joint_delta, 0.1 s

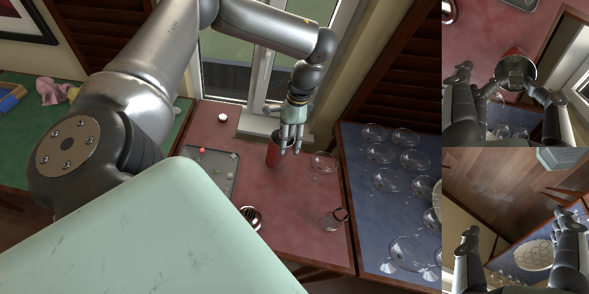R joints -10 123 -1 102 -70 29 20, 424 -541 1082, 0 0 -100, 0 100 0, 126, tips 0 -75 145, 23 74 147, 0 74 147, -23 74 147. L joints 105 43 -118 94 -71 9 13, 558 288 935, 0 0 -100, 59 81 0, 20, tips 0 21 144, 23 -78 145, 0 -17 146, -23 -78 145. Torso joints 761. Base. Head 52 53. Camera 100 57 1479, 37 47 -80, 79 -62 0

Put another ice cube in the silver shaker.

L503500501500496502500499t500501500i500500499m500499500r500498500 B500500500
